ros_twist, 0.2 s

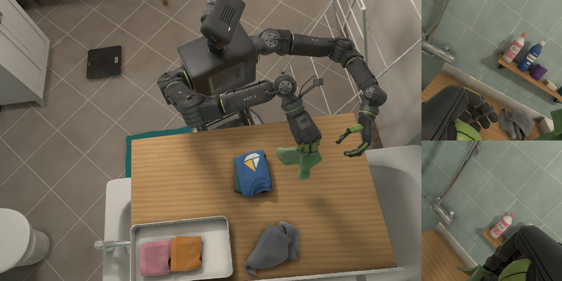R 554 94 1240, 34 1 -94, 94 0 34, 0, tips 14 38 125, 20 53 126, 3 54 128, -13 47 122, -28 49 109. L 564 254 1077, 2 -94 -34, -100 -2 0, 34, tips 15 -22 124, 21 -71 125, 4 -71 126, -12 -72 122, -28 -74 110. Base. Camera 805 -252 2248, -38 6 -92, 41 90 -11

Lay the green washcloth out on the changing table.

right_twist: {linear: {x: 0.000, y: 0.000, z: 0.000}, angular: {x: 0.00, y: 0.00, z: 0.00}}
right_gripper: {position: 0.000}
right_thumb: {thumb_x: 0.000, thumb_y: 0.000, thumb_z: 0.000}
right_index: {index_x: 0.000, index_y: 0.000, index_z: 0.000}
right_middle: {middle_x: 0.000, middle_y: 0.000, middle_z: 0.000}
right_ring: {ring_x: 0.000, ring_y: 0.000, ring_z: 0.000}
right_little: {little_x: 0.000, little_y: 0.000, little_z: 0.000}
left_twist: {linear: {x: 0.048, y: -0.077, z: 0.120}, angular: {x: -0.14, y: 0.04, z: -0.17}}
left_gripper: {position: 0.017}
left_thumb: {thumb_x: 0.006, thumb_y: -0.080, thumb_z: -0.018}
left_index: {index_x: 0.000, index_y: 0.038, index_z: -0.005}
left_middle: {middle_x: 0.000, middle_y: 0.024, middle_z: -0.005}
left_ring: {ring_x: 0.000, ring_y: 0.015, ring_z: 0.000}
left_little: {little_x: 0.005, little_y: 0.014, little_z: 0.000}
cmd_vel: {linear: {x: 0.000, y: 0.000}, angular: {z: 0.00}}
